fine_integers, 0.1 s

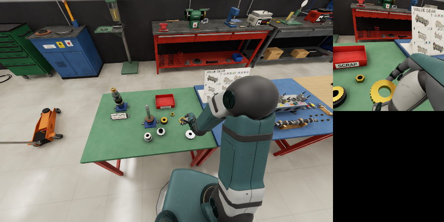R 481 218 157, 12 53 -84, 97 -22 0, 31, tips 14 15 124, 15 78 126, 6 45 63. Base. Camera 12 196 841, 59 19 -79, 30 -95 0
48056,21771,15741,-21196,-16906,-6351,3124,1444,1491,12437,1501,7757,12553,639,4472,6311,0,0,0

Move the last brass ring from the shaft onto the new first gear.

48237,16856,13531,-22116,-15966,-6623,1592,1744,3591,12037,1717,5668,12149,639,4474,6301,10,0,-2
